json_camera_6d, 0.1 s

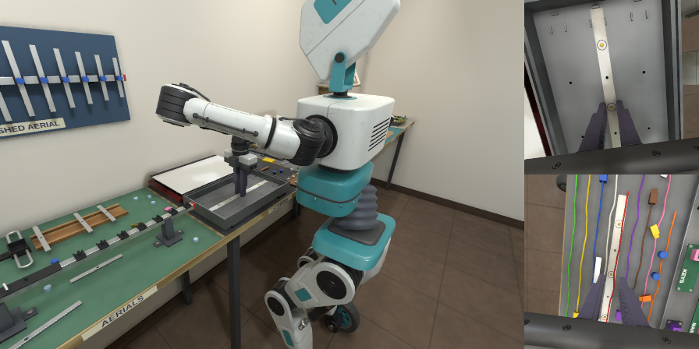R 419 -189 1494, -3 91 42, -77 -29 57, 26. L -86 70 962, -4 90 43, 77 30 -56, 19. Base. Camera 1306, 3 -91 -42
{"right": {"position": [0.419, -0.189, 1.494], "rotation": [-0.638, 0.307, -0.707, -0.770, -0.290, 0.569], "gripper": 0.026}, "left": {"position": [-0.086, 0.070, 0.962], "rotation": [0.636, -0.310, 0.707, 0.771, 0.299, -0.562], "gripper": 0.019}, "base": [0.000, 0.000, 0.000]}

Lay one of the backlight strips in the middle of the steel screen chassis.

{"right": {"position": [0.419, -0.166, 1.504], "rotation": [-0.638, 0.307, -0.707, -0.770, -0.290, 0.568], "gripper": 0.026}, "left": {"position": [-0.085, 0.071, 0.962], "rotation": [0.636, -0.313, 0.705, 0.771, 0.292, -0.566], "gripper": 0.034}, "base": [0.000, 0.000, 0.000]}
